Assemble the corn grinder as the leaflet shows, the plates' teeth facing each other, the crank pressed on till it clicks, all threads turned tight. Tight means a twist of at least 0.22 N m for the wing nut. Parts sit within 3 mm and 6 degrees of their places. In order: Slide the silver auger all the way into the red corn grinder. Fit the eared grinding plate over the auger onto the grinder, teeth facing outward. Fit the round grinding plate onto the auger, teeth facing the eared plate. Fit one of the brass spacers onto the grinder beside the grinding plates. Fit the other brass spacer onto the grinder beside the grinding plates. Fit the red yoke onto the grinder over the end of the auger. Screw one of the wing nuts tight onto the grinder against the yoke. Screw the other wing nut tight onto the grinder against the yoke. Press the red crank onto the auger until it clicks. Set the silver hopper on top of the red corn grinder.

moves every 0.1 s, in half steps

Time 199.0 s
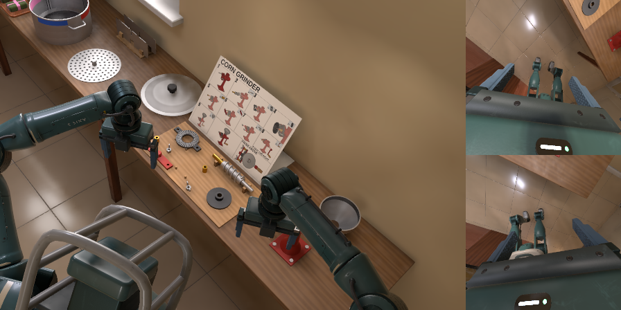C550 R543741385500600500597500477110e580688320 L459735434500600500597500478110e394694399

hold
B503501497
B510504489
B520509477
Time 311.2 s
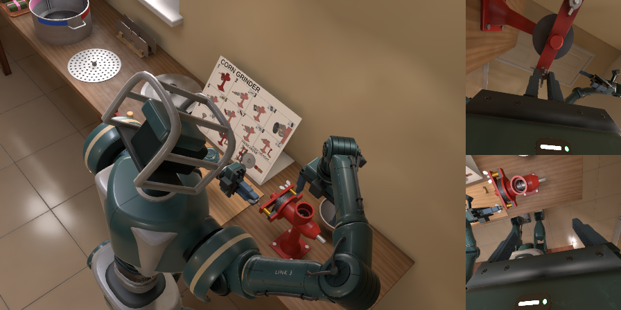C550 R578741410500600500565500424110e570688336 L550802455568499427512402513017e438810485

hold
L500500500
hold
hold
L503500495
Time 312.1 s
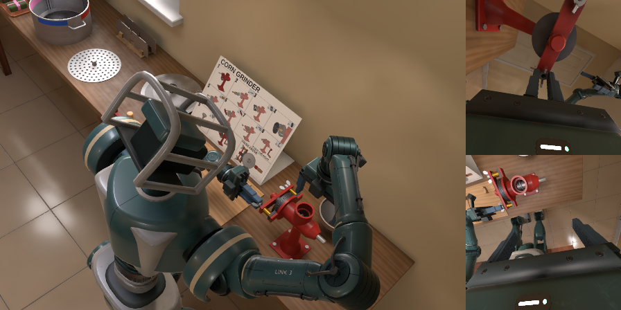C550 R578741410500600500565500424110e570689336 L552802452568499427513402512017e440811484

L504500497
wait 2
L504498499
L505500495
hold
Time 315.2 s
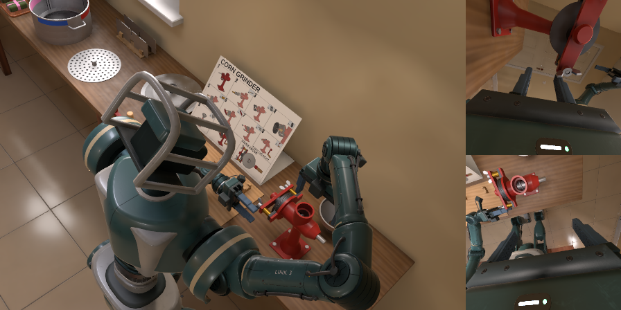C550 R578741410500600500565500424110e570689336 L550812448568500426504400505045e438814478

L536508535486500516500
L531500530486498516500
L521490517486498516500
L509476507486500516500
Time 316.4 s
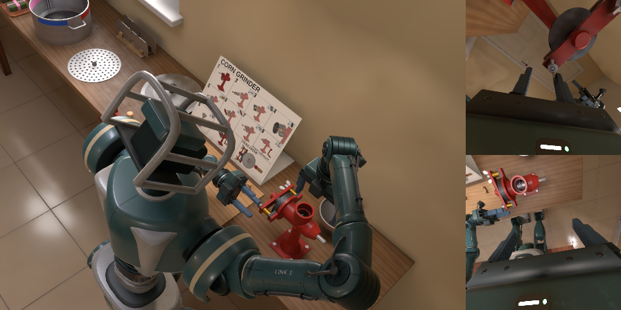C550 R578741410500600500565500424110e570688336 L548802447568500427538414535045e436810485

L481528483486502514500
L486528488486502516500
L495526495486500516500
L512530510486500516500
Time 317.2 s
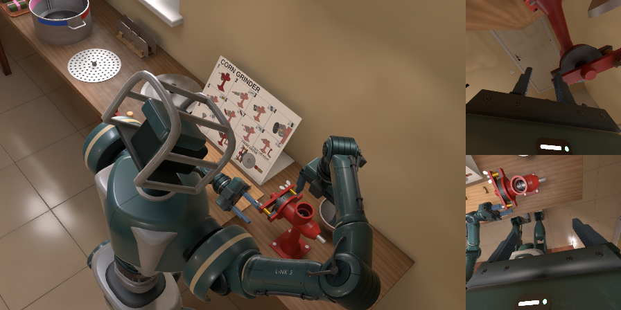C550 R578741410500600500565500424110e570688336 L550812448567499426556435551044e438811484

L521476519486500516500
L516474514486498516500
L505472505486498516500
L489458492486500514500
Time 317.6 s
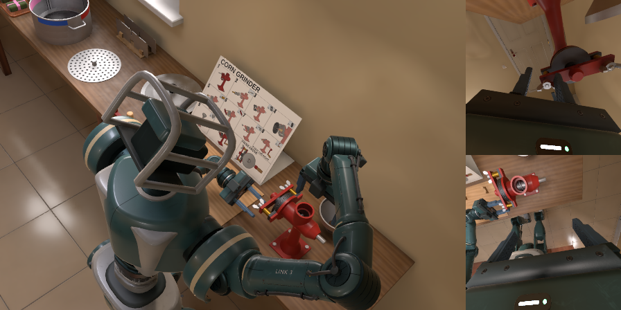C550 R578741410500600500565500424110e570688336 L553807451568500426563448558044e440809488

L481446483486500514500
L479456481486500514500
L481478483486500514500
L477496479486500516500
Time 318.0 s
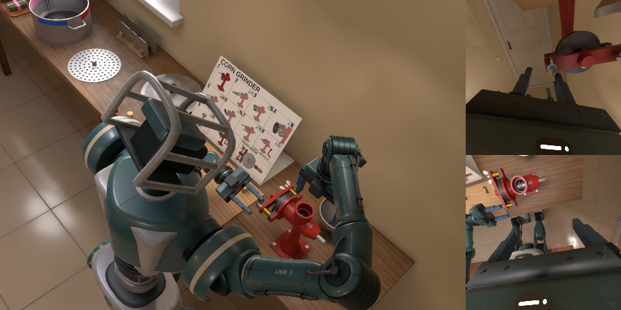C550 R578741410500600500565500424110e570688336 L549799447568500426568462563045e437807491

L472506474486500516500
L477510479486500514500e480496501
L486516486486502514500
L498534498486502516500
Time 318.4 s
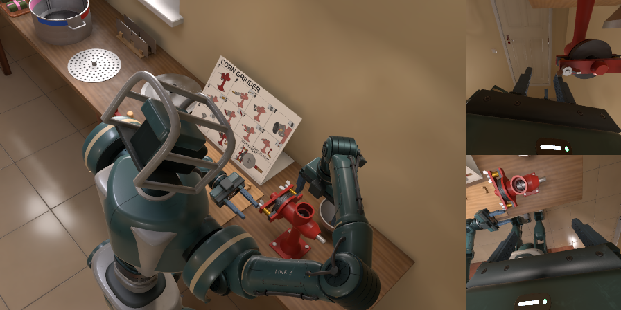C550 R578741410500600500565500424110e570688336 L545800443568500426572477566045e433806491

L507550505486500516500
L509540507484500516500
L509522509486500514500
L507506507493500509500
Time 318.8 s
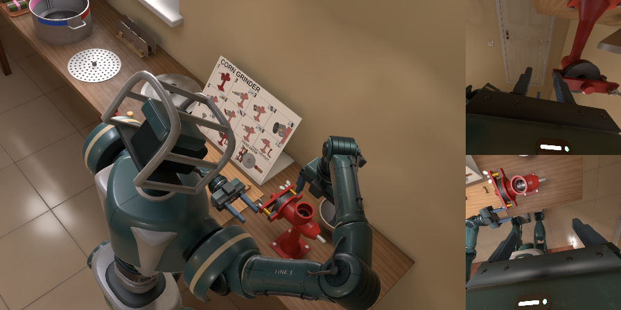C550 R578741410500600500565500424110e570688336 L546808445567499426574492567044e434808489

hold
hold
hold
L514498512493500507500
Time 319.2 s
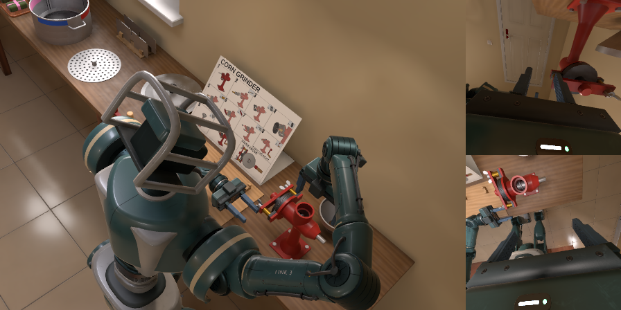C550 R578741410500600500565500424110e570688336 L547808445567500426574494567044e434807490

L526496524488500514500
L526490524486500516500
L518482515486498516500
L511458508486500514500
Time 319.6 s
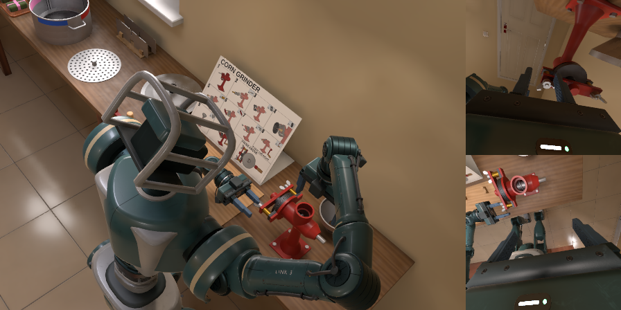C550 R578741410500600500565500424110e570688336 L551806449567500426574509567044e439806493

L507440507486500514500
L503448504486500516500
L493468495486500516500
L484480484486500514500
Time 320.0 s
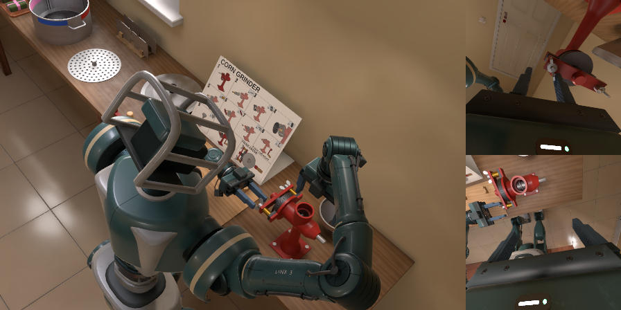C550 R578741410500600500565500424110e570688336 L551796449567500426572524565045e440802498

L476482477486500514500
L477490479486500516500
L481502483484500516500
L482526485484500515500
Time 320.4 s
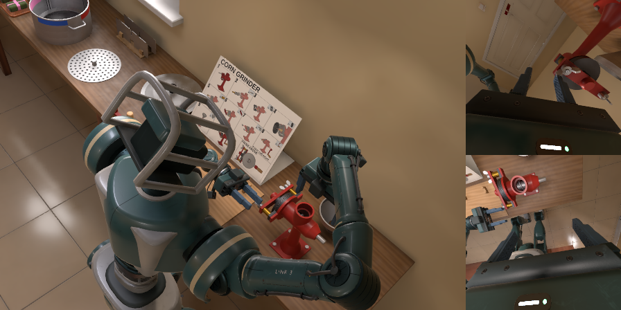C550 R578741410500600500565500424110e570688336 L547794445568500426568539562045e436800500

L481544483486502514500
L490540489486502516500
L500526500486500516500
L514518514486500516500
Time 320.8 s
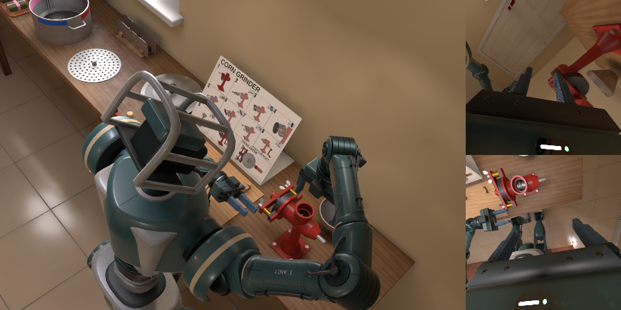C550 R578741410500600500565500424110e570688336 L545801443567499426563553557044e434802497

L523520521486500516500
L526512522486500516500
L523498521488500514500
L521482521493498509500
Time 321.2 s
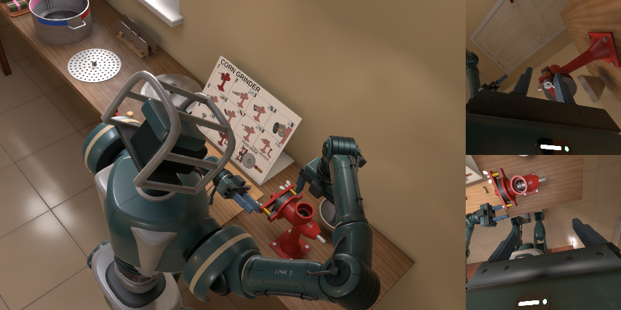C550 R578741410500600500565500424110e570688336 L550803447566499425557566550044e438802498

L524474523495498505500
L521486519490498512500
L518500515479498523500
L509508507467498535500
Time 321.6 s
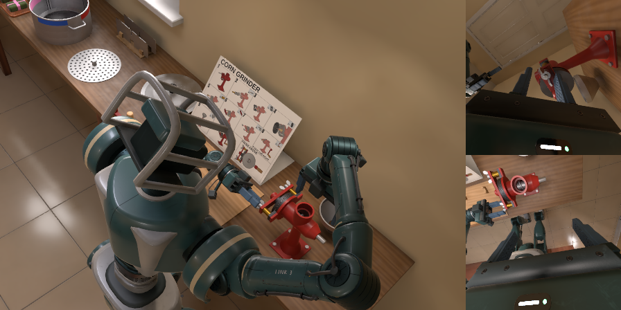C550 R578741410500600500565500424110e570688336 L553801451567500426548576543045e442800501

L502506500462498542500
L500500500474500528500
L500500500
hold
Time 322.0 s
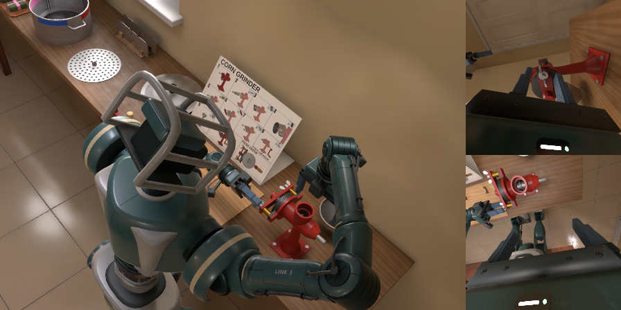C550 R578741410500600500565500424110e570688336 L554802451567499426531591527045e442800502

L500500500500500500460
L500500500500500500460
L500500500500500500460
L500500500502500500465
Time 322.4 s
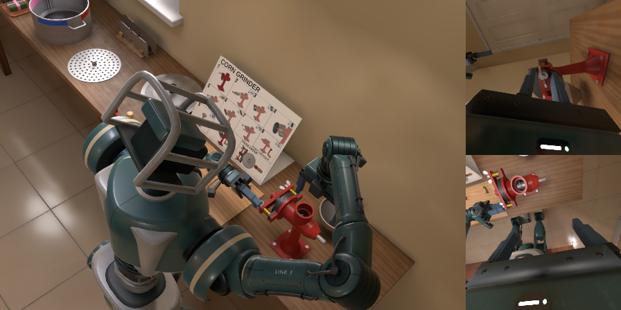C550 R578741410500600500565500424110e570688336 L554802451567499426531591526026e442800502

hold
hold
hold
hold
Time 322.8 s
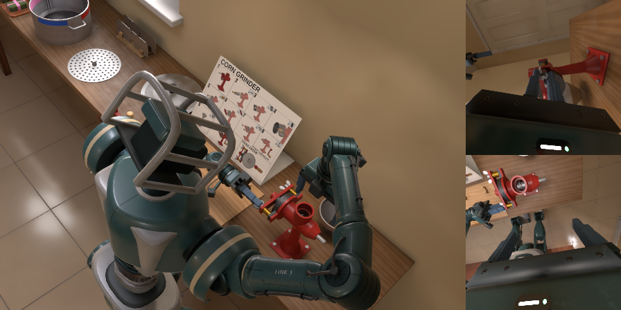C550 R578741410500600500565500424110e570688336 L554802451567499426531591527017e442799502

L500500500530500467500e497506494
L500500500561500432500
L500500500571500419500
L500500500573500418500
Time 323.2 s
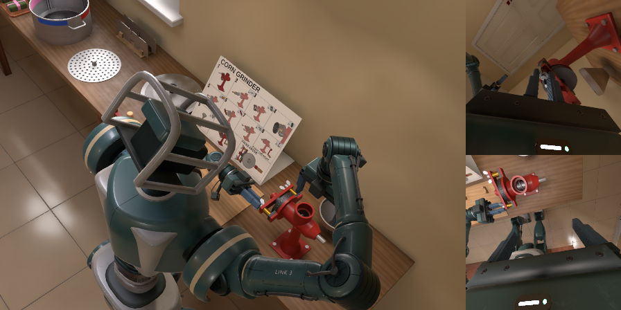C550 R578741410500600500565500424110e570688336 L554802450567499426565549558017e442802498

L500500500573498418500
L500500500573500418500
L502500500573500418500
L502500500573500418500e500514476
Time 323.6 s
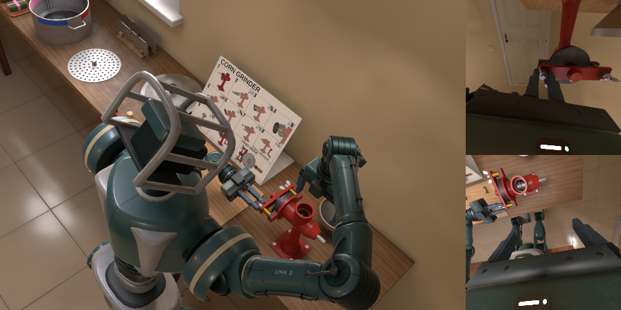C550 R578741410500600500565500424110e570688336 L554802450567500426571471564017e441807492

L502500500573500418500
L502500500573500416500
L502500500574500416500
L502500500573500416500
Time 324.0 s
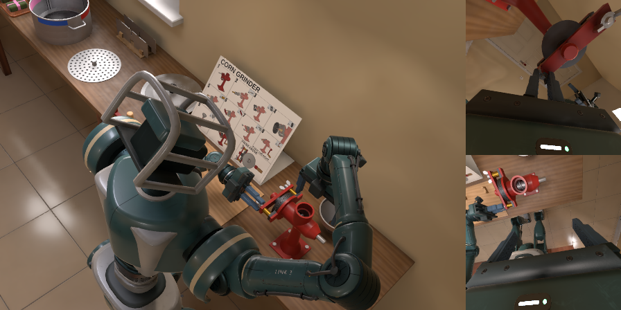C550 R578741410500600500565500424110e570688336 L553802450567500426532410530017e441810486

L502500502573500418500
L502498502573498418500
L502498502574498416500
L502498502569500423500
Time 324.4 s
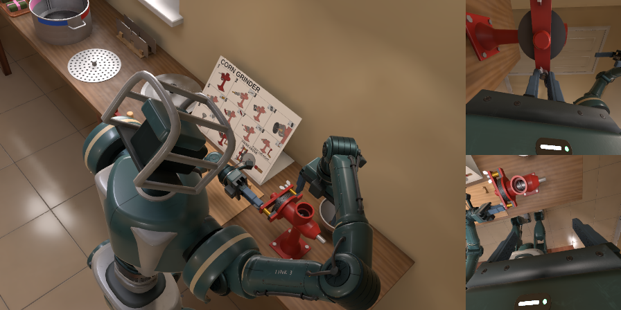C550 R578741410500600500565500424110e570688336 L553802450568500426475406477017e442812481

L502498502543500451500
hold
L502498500510500488500
hold
hold
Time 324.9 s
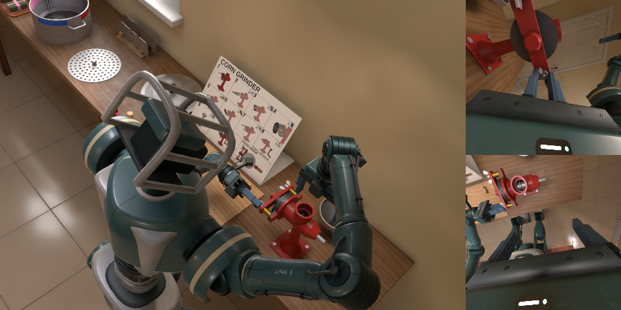C550 R578741410500600500565500424110e570688336 L554802451568499426465412468019e443813479

L502498500509500491527
hold
hold
hold
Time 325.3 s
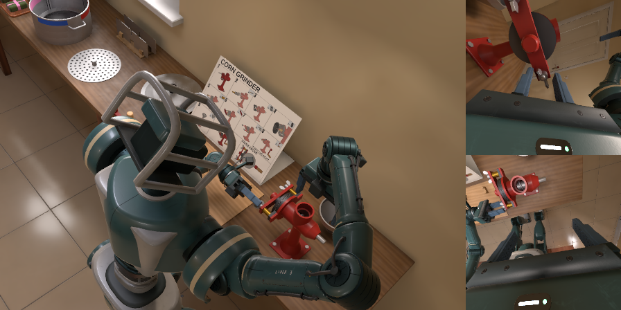C550 R578741410500600500565500424110e570688336 L554802451568499426462414465045e443813479

hold
hold
hold
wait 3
L476500526
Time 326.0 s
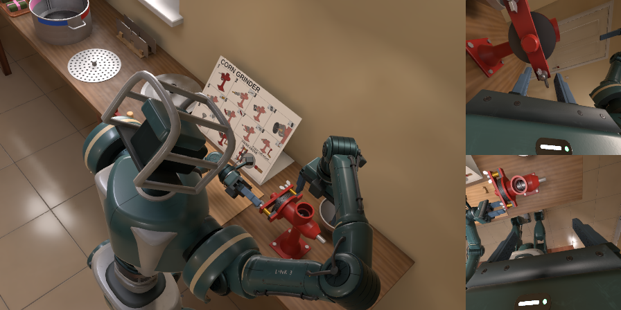C550 R578741410500600500565500424110e570688336 L553802451568499426461415465046e443813479

L449500550
L430494559
L419488556
L411486554498500500500
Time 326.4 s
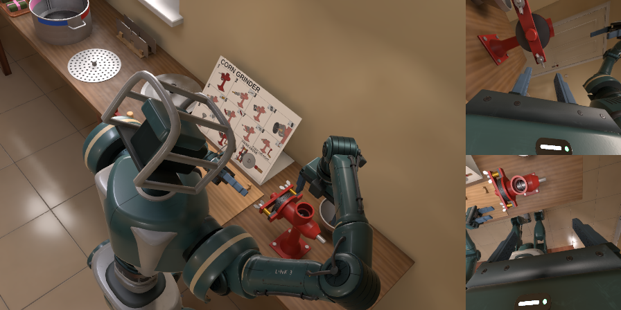C550 R578741410500600500565500424110e570688336 L537800464568500427462415465046e430810483

L408484550e417468514
L406482550
L407482552
L407482552
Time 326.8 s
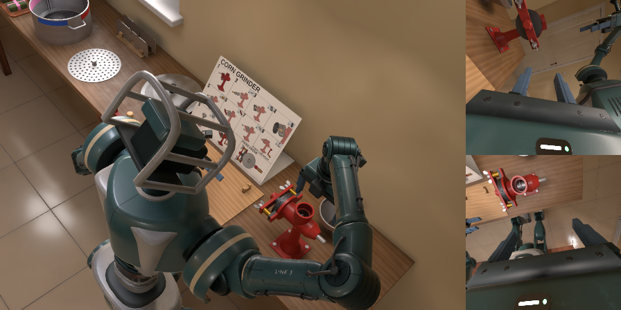C550 R578741410500600500565500424110e570688336 L517797475568500427462414465046e412802485

L407482552
L406482550
L405484553
L405484553
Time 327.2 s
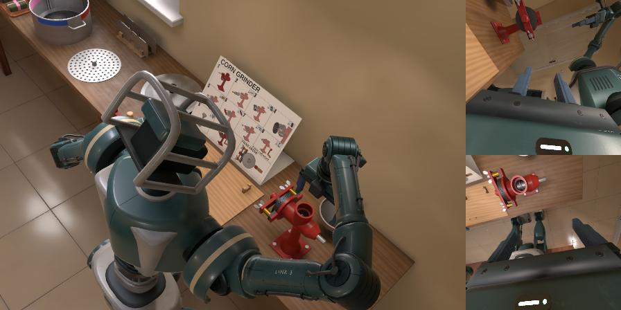C550 R578741410500600500565500424110e570688336 L496793486568500427462415465046e398793484

L412484549
L446490530
L481496511
hold
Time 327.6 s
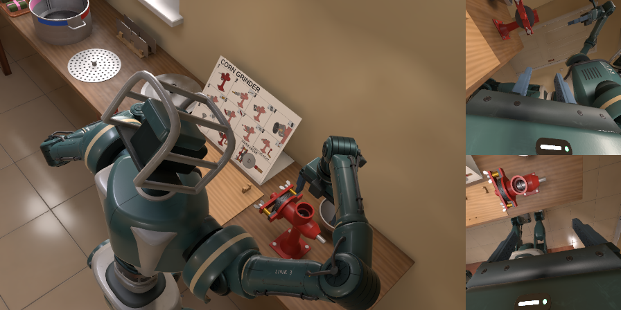C550 R578741410500600500565500424110e570688336 L487791491568500427462415465046e393789482

hold
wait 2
L500502500
hold
hold
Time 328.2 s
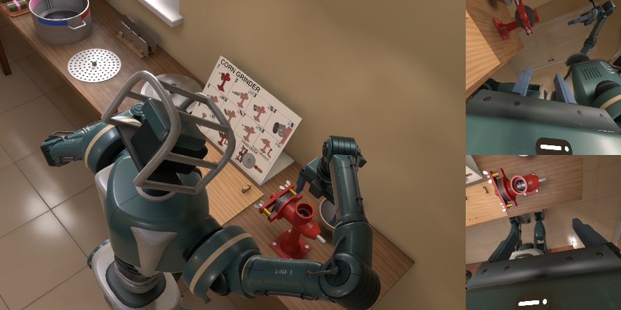C550 R578741410500600500565500424110e570688336 L487792491568500426462415465046e393789482

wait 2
B500502502
B501506504
B501509505
L498502502 B502512506
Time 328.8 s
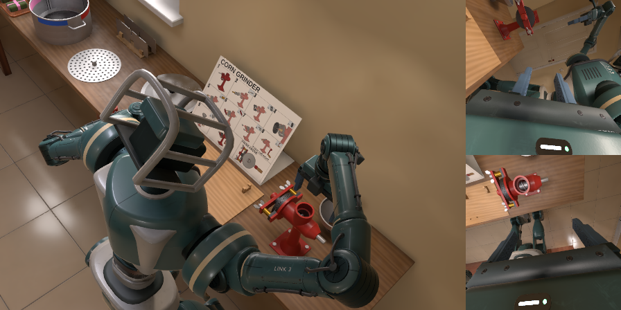C550 R577741413500600500566500425110e570688339 L485792493568500427462415465046e391789483

B502515508
B502518510
B503520512
B503522513
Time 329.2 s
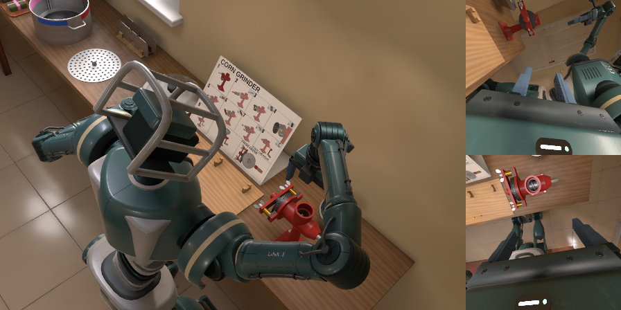C550 R572741422500600500568500427110e567688348 L478792500571500429463415464046e384789487

B504525515
B504528516
B504530517
B504531518
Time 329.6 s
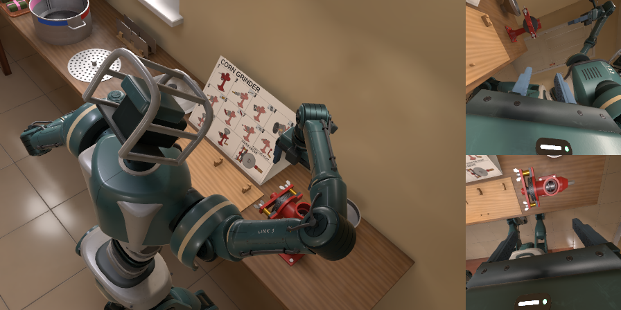C550 R564741437500600500572500430110e563688362 L466792510574500433465415462046e374789492

B505533519
B505535520
B505536521
B505538522
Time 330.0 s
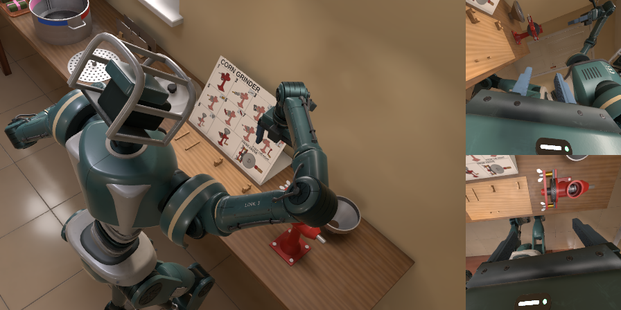C550 R553741455500600500576500435110e557688380 L451792521578500437467415460046e360789499

B505538522
B505539522
B505539523
B505540523
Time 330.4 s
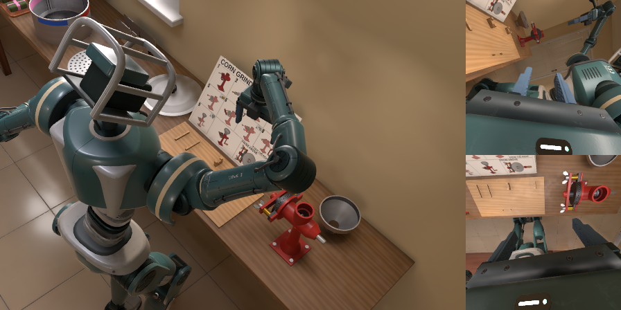C550 R540741474500600500580500440110e548688400 L433792534582500443470415458046e343789505

B505540523
B505539522
B505539522
B505539522
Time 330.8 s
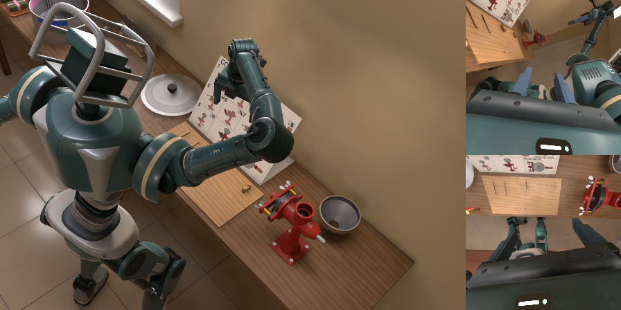C550 R524741493500600500584500446110e538688419 L414792545586500448473415456046e327789510

B505538522
B505536521
B505534520
B505533520
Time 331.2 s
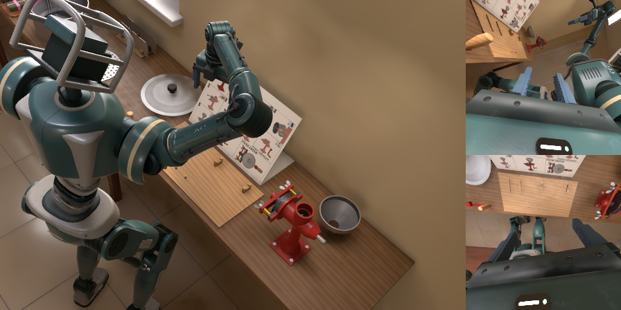C550 R509741509500600500587500451110e527688437 L396792554589500454476415454046e311789514

B504532519
B504530517
B504528516
B504526515
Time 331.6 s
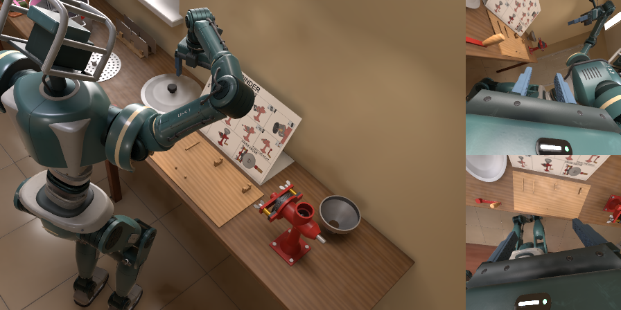C550 R496741522500600500590500456110e518688450 L380792561591500459478415453046e297789516

B503523513
B503520511
B503518510
B502515509
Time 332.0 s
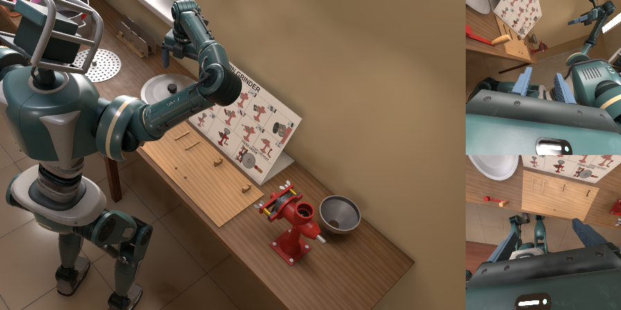C550 R486741530500600500591500459110e511688460 L369792565593500462480415452046e288789517

B502512507
B501509506
B501507504
hold
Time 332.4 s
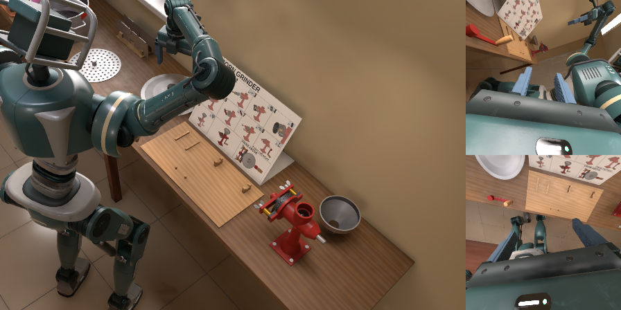C550 R481741534500600500592500461110e507688464 L364792567593500464481415452046e284789517

hold
hold
hold
R502500500
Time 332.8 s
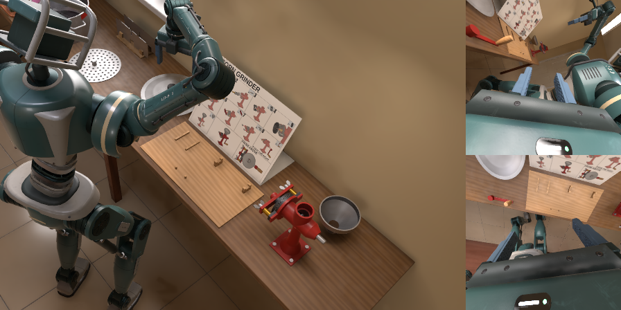C550 R482741534500600500592500461110e507688464 L364792567593500464481415452046e284789517

R506498497502504500500
R513498494502508502500
R521498491502512502500
R527498490504514501500e504508473
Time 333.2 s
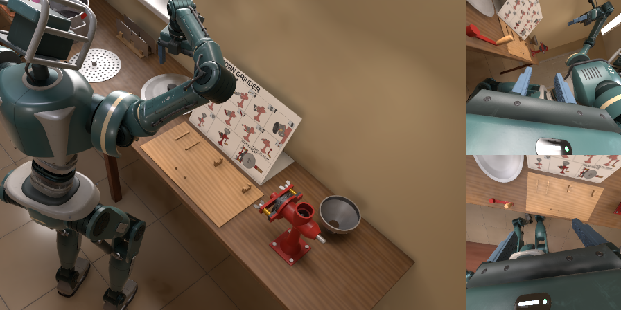C550 R484741533499600502590501456110e508690462 L364792567593500464481415452046e284789517

R530498485507518503500e503510463
R536500481507522505500e506518459
R539502478507524507500e510526456
R541504478507526507500e511530454
